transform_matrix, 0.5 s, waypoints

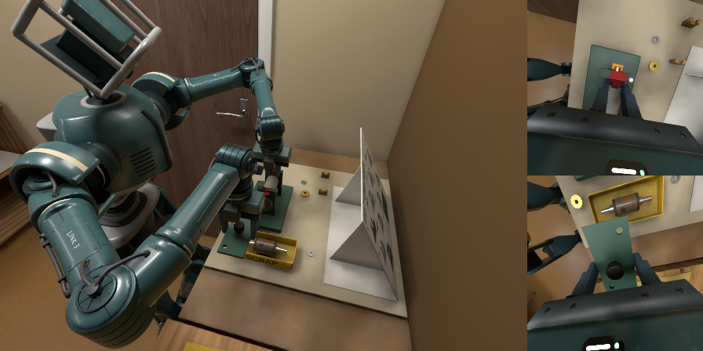R 390 -140 191, 0 0 -100, 100 -10 0, 62. L 431 154 150, 2 29 -96, 100 -10 -1, 22. Base. Camera 512 -564 715, -12 77 -63, 99 17 2
right matrix: 0.095 0.995 -0.003 0.390 0.995 -0.095 0.001 -0.140 0.001 -0.003 -1.000 0.191; gripper: 0.062
left matrix: 0.096 0.995 0.022 0.431 0.951 -0.099 0.293 0.154 0.294 -0.007 -0.956 0.150; gripper: 0.022
base: 0.000 0.000 0.000

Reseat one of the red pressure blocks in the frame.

right matrix: 0.096 0.995 -0.003 0.389 0.995 -0.096 0.001 -0.140 0.001 -0.003 -1.000 0.192; gripper: 0.053
left matrix: 0.094 0.995 0.031 0.430 0.950 -0.099 0.295 0.154 0.297 0.001 -0.955 0.149; gripper: 0.008
